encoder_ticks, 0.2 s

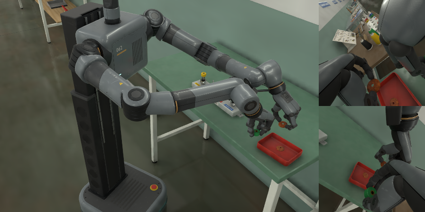R joints 73 31 -61 70 84 -57 -13, 691 25 158, 0 0 -100, 48 88 0, 19, tips 17 27 124, 25 62 125, 6 62 125, -14 43 56. L joints 58 27 -38 67 36 -67 17, 765 129 153, 5 12 -99, -94 33 -1, 14, tips 16 -25 108, 26 -66 110, 6 -45 65, -13 -42 58. Torso joints 696. Base. Camera 899 -950 946, -45 68 -58, 84 55 -1
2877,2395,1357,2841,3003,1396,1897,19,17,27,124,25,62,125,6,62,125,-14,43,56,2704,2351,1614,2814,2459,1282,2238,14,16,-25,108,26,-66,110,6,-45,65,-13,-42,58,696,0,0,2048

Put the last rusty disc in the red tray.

2877,2395,1358,2841,3003,1396,1897,5,19,41,121,24,52,122,6,59,124,-13,43,56,2682,2337,1601,2789,2443,1324,2239,0,17,-27,106,25,-61,107,6,-45,65,-13,-43,58,696,0,0,2048
